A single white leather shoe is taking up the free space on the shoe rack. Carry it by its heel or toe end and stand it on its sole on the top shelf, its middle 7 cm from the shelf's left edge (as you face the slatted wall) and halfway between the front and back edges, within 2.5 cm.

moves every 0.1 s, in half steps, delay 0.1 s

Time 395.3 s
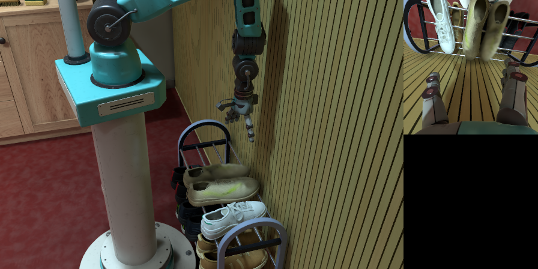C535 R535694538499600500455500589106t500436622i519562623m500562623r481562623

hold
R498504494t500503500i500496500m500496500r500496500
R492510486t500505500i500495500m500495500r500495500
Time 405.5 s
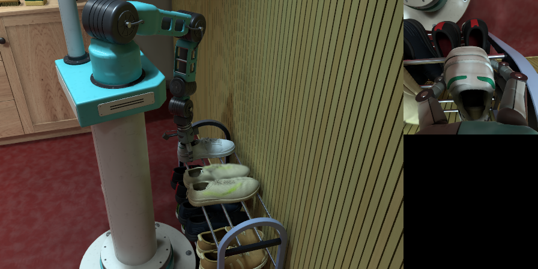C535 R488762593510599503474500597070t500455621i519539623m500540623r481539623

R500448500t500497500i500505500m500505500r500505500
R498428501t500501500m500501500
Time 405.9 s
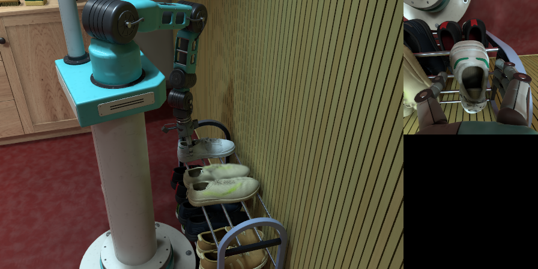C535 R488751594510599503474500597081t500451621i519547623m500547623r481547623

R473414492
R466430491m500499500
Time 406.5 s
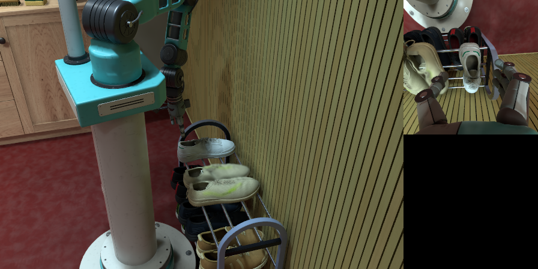C535 R480729592510599503474500597079t500452621i519546623m500546623r481546623

hold
hold
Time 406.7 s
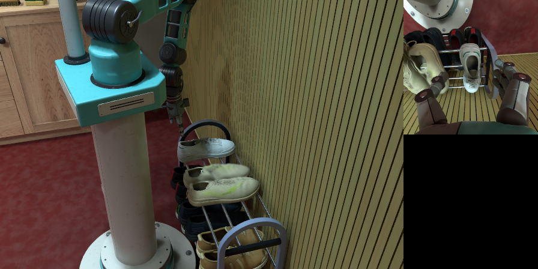C535 R479728591510599503474500597079t500452621i519546623m500546623r481546623

hold
hold
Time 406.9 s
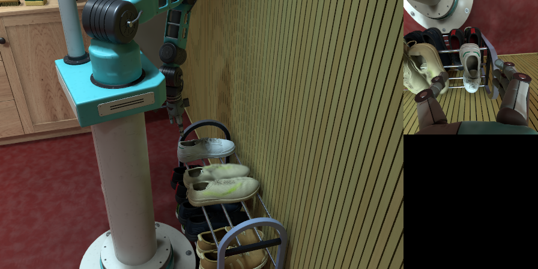C535 R479728591510599503474500597079t500452621i519546623m500546623r481546623

hold
hold
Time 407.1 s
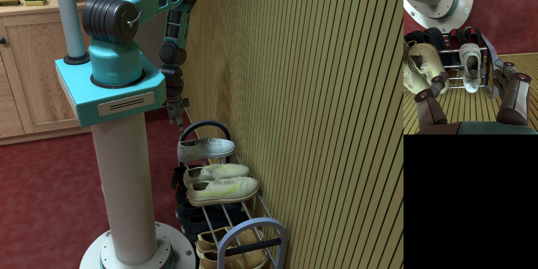C535 R479728591510599503474500597079t500452621i519546623m500546623r481546623

hold
hold
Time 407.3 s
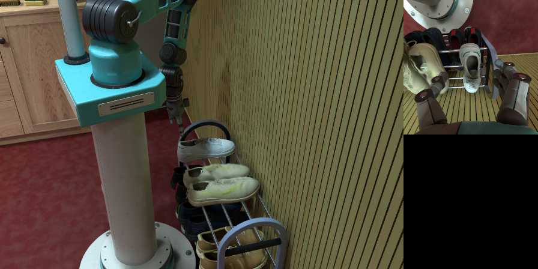C535 R479728591510599503474500597079t500452621i519546623m500546623r481546623

done
